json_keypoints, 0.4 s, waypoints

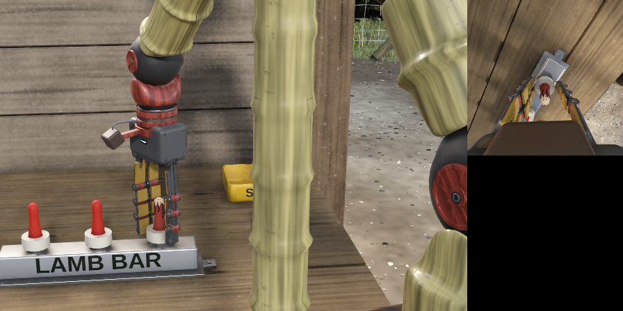R 585 376 79, 0 0 -100, -74 -67 0, 51. Camera -577 209 604, 94 4 -33, 4 -100 0
{"arm": {"points": [585.4, 376.1, 198.5, 611.1, 400.0, 78.4, 558.8, 352.3, 78.6]}}

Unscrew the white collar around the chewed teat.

{"arm": {"points": [585.0, 375.9, 198.2, 607.5, 390.5, 78.1, 561.2, 361.2, 78.3]}}
